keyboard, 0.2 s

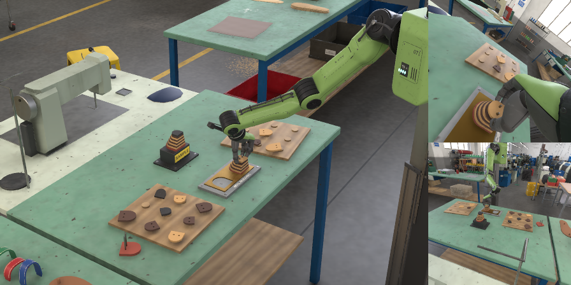R 89 1214 2022, -2 100 0, 55 1 83, 38, tips 15 19 125, 24 72 125, 6 72 126, -10 44 56. Base. Camera 1283, 0 49 87, 100 1 0

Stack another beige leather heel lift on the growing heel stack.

> r2 z8 thumb 0 -5 0 index 0 4 0 middle 0 5 0 ring 0 -1 1
